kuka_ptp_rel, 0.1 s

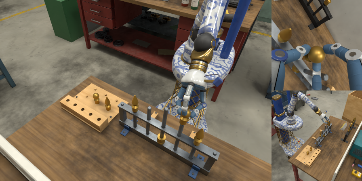R joints -34 14 -21 114 41 1 35, 634 138 269, 77 14 -62, 37 -89 26, 27, tips 0 -22 147, 19 11 146, -18 10 146. Torso joints 486. Base. Camera 1081 213 777, -61 -38 -69, -53 85 0

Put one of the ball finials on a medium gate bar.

PTP_REL {A1 0.58, A2 -0.03, A3 0.55, A4 -0.01, A5 0.08, A6 0.14, A7 -0.04}
GRIP(12.5)
